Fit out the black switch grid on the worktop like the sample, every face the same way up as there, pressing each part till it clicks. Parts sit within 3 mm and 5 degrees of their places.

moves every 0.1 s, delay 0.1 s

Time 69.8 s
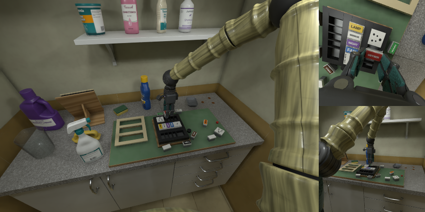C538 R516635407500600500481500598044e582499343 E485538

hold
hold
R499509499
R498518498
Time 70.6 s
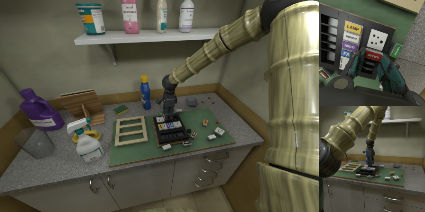C538 R515642407499600500481500598044e579501346 E485538

R500523500
R500523500
R501519500
R501517500
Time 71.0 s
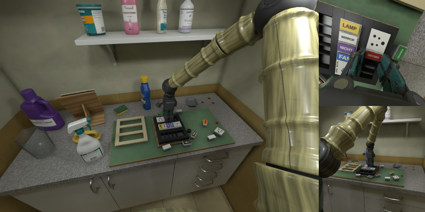C538 R515647408499600500481500598044e578504350 E485538

hold
R501517500500500498500
R501515500
R501508500
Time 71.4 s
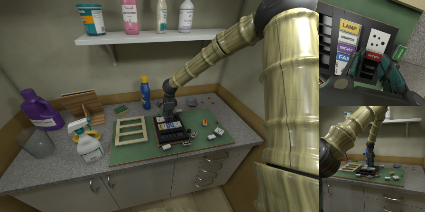C538 R515647408498600500481500598044e579504350 E485538

R501501500500500498510e497498500
R501500500
R501499500
hold
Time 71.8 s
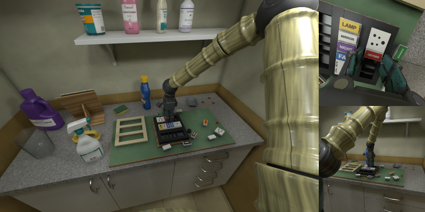C538 R515647407499600500481500598054e579504348 E485538

R499496498500501499500
R503487492500507499500
R508477484500516500500
R515480470500528500500
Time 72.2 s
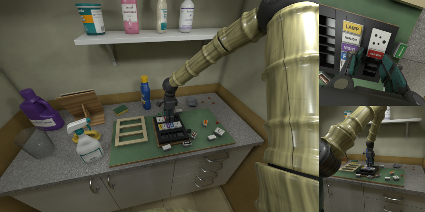C538 R517642403500600500492500600054e578498343 E485538

R521493458500537499500
R523501454499541499500
R523503454499542500500
R524503454499542500500
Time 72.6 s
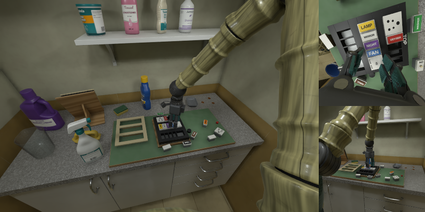C538 R526640387500600500542500591054e574487334 E485538

R525503453499542499500
R524503454499542499500
R522503456499540499500
R519503463499534499500
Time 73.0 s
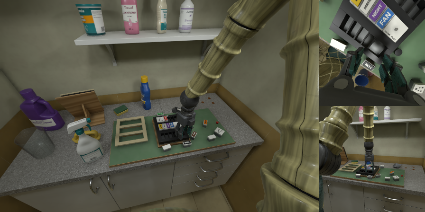C538 R536642367499600501588500548054e562476323 E485538

R515502471499526499500
R508501484499514500500
R502501495499505500500
hold
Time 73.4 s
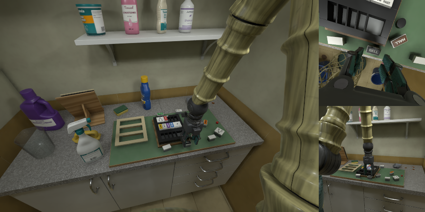C538 R541642357500600501598500517054e557471318 E485538

hold
R499515501500499500500
R500528501
R500524502
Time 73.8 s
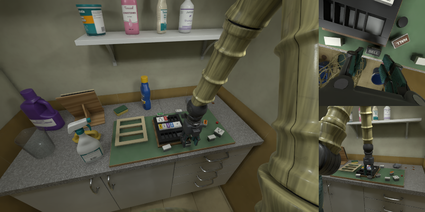C538 R541647358500600500598500518054e556473321 E485538

R500509501500499500480
R500500498
hold
hold
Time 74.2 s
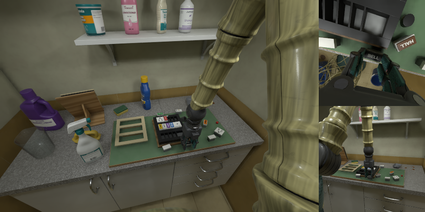C538 R541651358500600500598500519044e553477327 E485538

R500497501
R500480500
R499463499500498500500e518477466
R494459501500484500500e526478465
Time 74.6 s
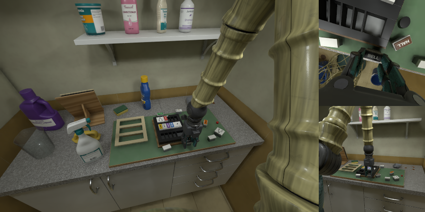C538 R541645357500600500598500519044e555475323 E485538

R488466505500468500500e531487475
R479481511500459500500e526499494
R471494515500456500500
R466500517500456501500
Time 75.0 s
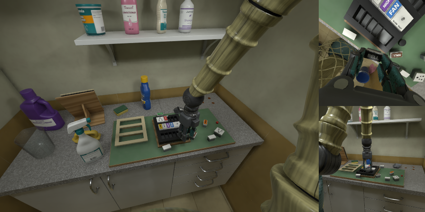C538 R534633361500600500578500562044e566469313 E485538

R465502516500456501500
R466503516501456501500
R467503516501457501500
R468503514500460501500
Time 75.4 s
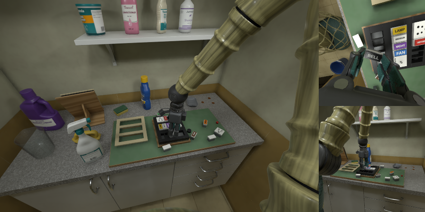C538 R520634368501600500523500597044e571476322 E485538

R472502512500464501500e513522523
R484501508501478501500e510515514
R495500503e505505505
Re501501500
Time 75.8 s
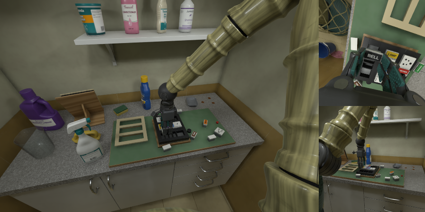C538 R510635372500600500480500598044e575484331 E485538

hold
R499502499
R498510499
R498517499
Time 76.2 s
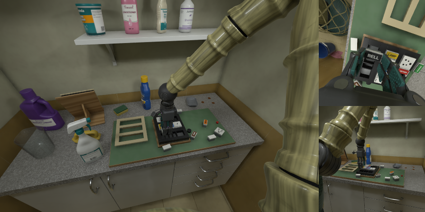C538 R510636372500600500481500598044e575484331 E485538

R498516500
R499513500
R500514499
R500518500
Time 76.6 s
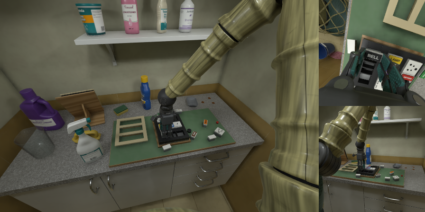C538 R510642372500600500481500598044e571487335 E485538

R500521501
R500522501
R501516500
R501516500
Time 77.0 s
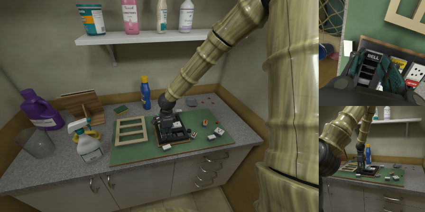C538 R509647373499600501481499598044e567489339 E485538

hold
hold
R501508500
R501501500499500499510
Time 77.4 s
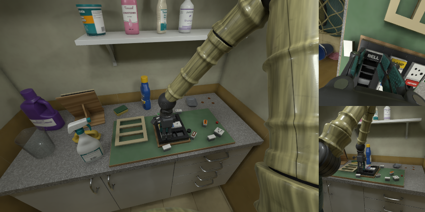C538 R509647373499600501481499598044e567489339 E485538

R501500500
hold
hold
R499496501500499499500
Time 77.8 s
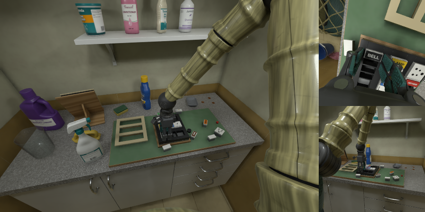C538 R510647372500600500481500598054e568489338 E485538

R498484511500490500500
R497474523500479500500
R496481540500468501500
R493496554500459501500
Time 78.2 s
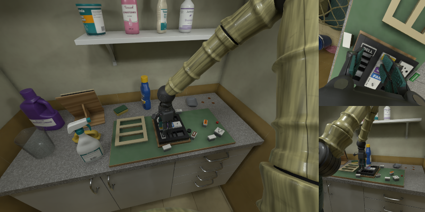C538 R509640379500600500460500592054e575490338 E485538

R491504560500455500500
R492504559501455500500
R492503556501456501500e512544527
R493503556501456501500e507544526
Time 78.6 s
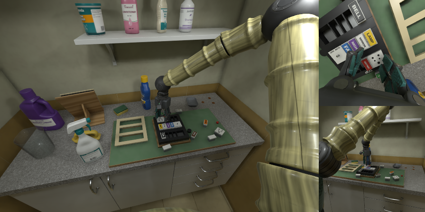C538 R506640404500600499412501548054e585507349 E485538

R493504553501459501500e500538522
R493504546501465501500e496531517
R495502531501475500500e496522512
R498500514501488500500e498509505
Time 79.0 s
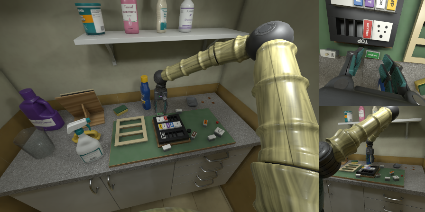C538 R503642425500600499400500494054e586524358 E485538

Re500501501
hold
hold
R498517499
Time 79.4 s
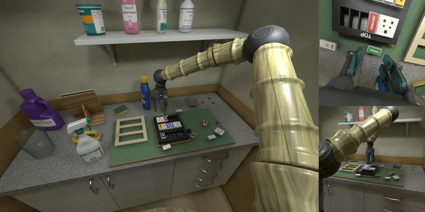C538 R503642427500600500401500488054e586527360 E485538

R498530498
R498525498
R499509500501500500480
R500500499
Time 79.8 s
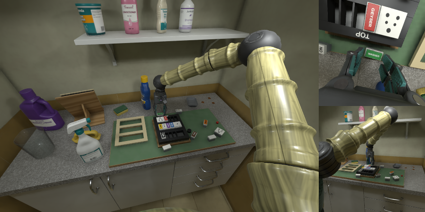C538 R502651426500600500401500488054e583530362 E485538

hold
hold
R500497500
R500478499500501500500
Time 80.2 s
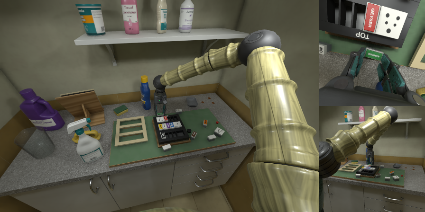C538 R502651426500600500401500488044e583530362 E485538

R500458498500505500500e509481489
R504456495500522500500
R509468490499540500500
R516484484499548500500
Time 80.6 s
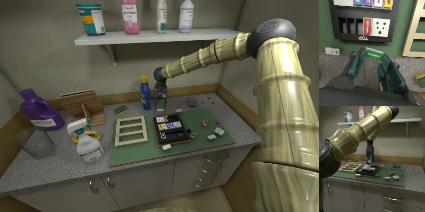C538 R504636425500600501401499511044e586523358 E485538

R522495478499549499500e506472481
R526501475499550499500e506474481
R526503475499550499500e502473481
R524503477499548499500e498473481
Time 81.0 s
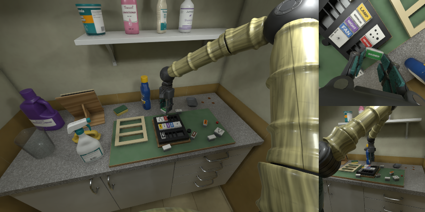C538 R514634415499600500435499576044e588510349 E485538

R522503479499544499500e495475482
R514502487500527499500e496485489
R505500495500510499500e498494496
Re499499500
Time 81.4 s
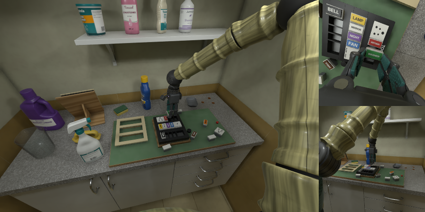C538 R522635408500600500481500598044e587500343 E485538

hold
R499502500
R500509499
R500517500
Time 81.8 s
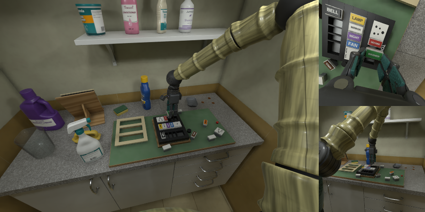C538 R521636408500600500481500598044e587500343 E485538

R500518500
R500514500
R500513499
R500516499
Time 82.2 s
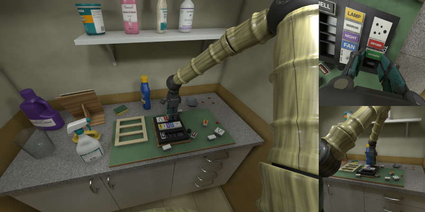C538 R522643408500600500481500598044e585503345 E485538

R500522500
R500524500
R500520500
hold
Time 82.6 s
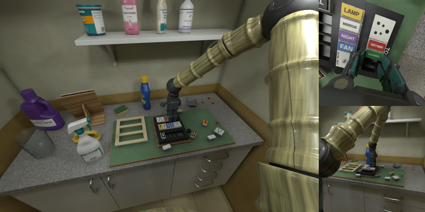C538 R521647409499600500481500598044e584506349 E485538

R500518500500500499500
hold
R500516500
R500509500
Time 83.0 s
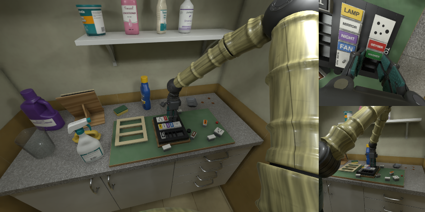C538 R521647409498600500481499598044e584506349 E485538

R500501500500500498510
R500500500
hold
hold
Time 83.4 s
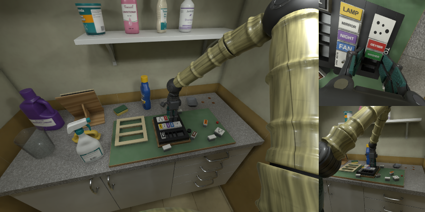C538 R522647408500600500481500598054e584505347 E485538

R501496500
R511485499500504500500
R524476498500508500500
R541482495500512500500e531489480
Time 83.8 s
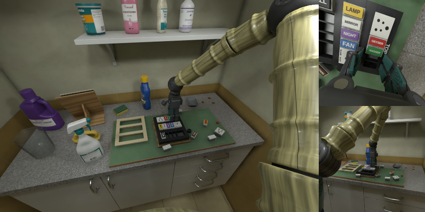C538 R527641408500600500487500599054e588501343 E485538

R554495494499516500500e535495481
R560504495499518500500e533497482
R560505496500519500500e531497481
R560504494500519499500e529497481
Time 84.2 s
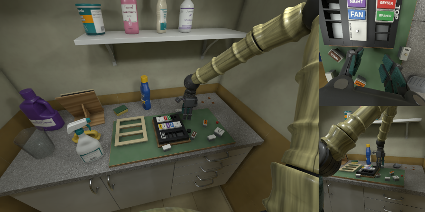C538 R548641405499600500509500600054e599499336 E485538

R558503493499518499500
R549503495499515499500
R537503497500511499500
R520502498500506499500
